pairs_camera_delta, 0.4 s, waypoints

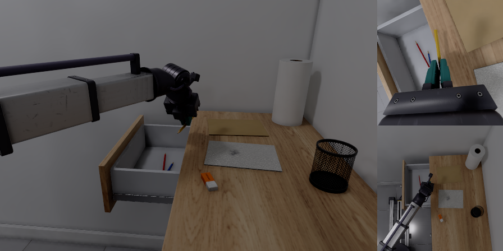R -7 -22 842, 17 57 80, 95 11 -28, 6. Base. Camera 511, 1 -93 -37

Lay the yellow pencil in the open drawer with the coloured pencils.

position x=-111 y=-6 z=+12 rotation rx=+0.3 ry=-27.5 rz=-10.5 grip=-6 | base forward=+0 left=+0 turn_left=+0.0
